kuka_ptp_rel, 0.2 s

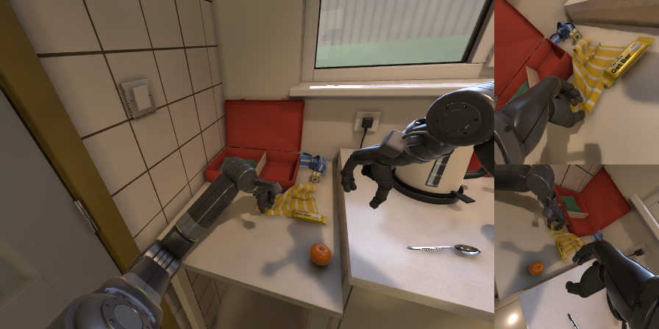R joints 94 -1 -58 72 75 -82 4, 514 142 1051, 0 0 -100, 43 90 0, 46, tips 15 17 124, 24 77 125, 6 78 125, -10 40 66, -21 39 60. L joints 29 45 -1 106 37 -89 19, 513 414 855, -1 1 -100, -99 -17 1, 15, tips 15 -32 124, 24 -62 125, 6 -62 125, -10 -40 66, -22 -39 60. Torso joints 226. Base. Head 44 26. Camera 113 67 1338, 60 63 -50, 69 -72 -7

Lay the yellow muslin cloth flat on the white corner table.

R: PTP_REL {A1 -0.01, A2 0.05, A3 0.01, A4 0.09, A5 0.00, A6 -0.01, A7 0.03}
R: GRIP(45.7)
L: PTP_REL {A1 0.26, A2 0.05, A3 -0.01, A4 0.16, A5 0.09, A6 -0.36, A7 0.08}
L: GRIP(16.0)
L: SET_index({index_x 0.8, index_y -1.0, index_z 0.5})
